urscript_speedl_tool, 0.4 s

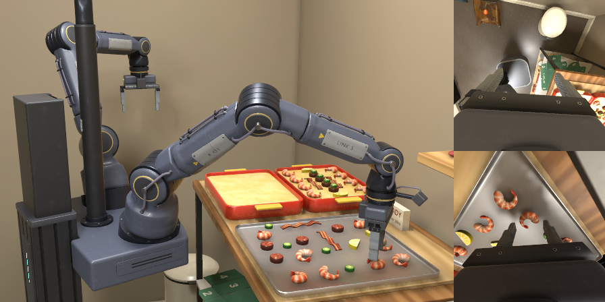R 356 541 1146, 0 100 0, -44 0 -90, 58. L -316 336 1906, 0 100 0, 95 0 31, 110. Base. Camera 601, 0 25 97, 100 0 0

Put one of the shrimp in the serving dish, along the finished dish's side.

speedl(in_tool([0.002, -0.001, 0.003, 0.00, 0.00, 0.00]), a=5) # right
rq_move(121) # right
speedl(in_tool([0.004, -0.001, 0.001, 0.00, 0.00, -0.01]), a=5) # left
rq_move(0) # left
set_base([0.000, 0.000, 0.000])
